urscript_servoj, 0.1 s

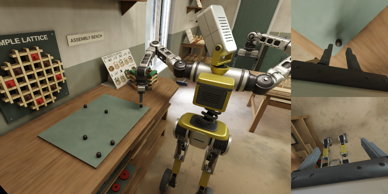R joints 129 39 -99 104 -57 97 -115, 378 -142 295, 0 0 -100, 0 -100 0, 110. L joints 117 53 81 137 88 70 -72, -75 439 76, 0 0 -100, 87 49 0, 36. Torso joints 402. Base. Camera -907 -16 632, 78 39 -49, 47 -88 3
servoj([2.2442, 0.6746, -1.7355, 1.8189, -1.0006, 1.6997, -2.0036]) # right
rq_move(0) # right
servoj([2.0383, 0.9261, 1.4054, 2.3966, 1.5414, 1.2280, -1.2541]) # left
rq_move(172) # left
set_torso([0.402])
set_base([0.000, 0.000, 0.0000])

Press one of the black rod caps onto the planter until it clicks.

servoj([2.0516, 0.9483, 1.4577, 2.3958, 1.5924, 1.1812, -1.2770]) # left
